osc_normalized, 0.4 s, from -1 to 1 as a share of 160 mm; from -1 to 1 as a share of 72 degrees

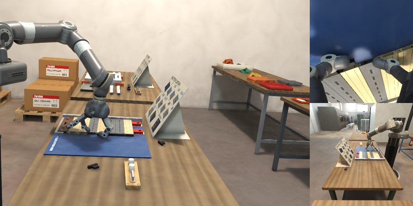R 292 -355 13, 13 17 -98, -5 99 16, 43, tips 0 -35 158, 30 121 160, 0 32 160, -30 119 162. Base. Camera -1060 -1020 541, 94 26 -23, 29 -95 9

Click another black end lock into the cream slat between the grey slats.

[0.084, 0.032, 0.000, 0.000, 0.000, 0.000, 0.43, 0.000, 0.000, 0.000, 0.000, -0.009, 0.008, 0.000, 0.000, 0.000, 0.000, 0.002, -0.004, 0.000, 0.000, 0.000]
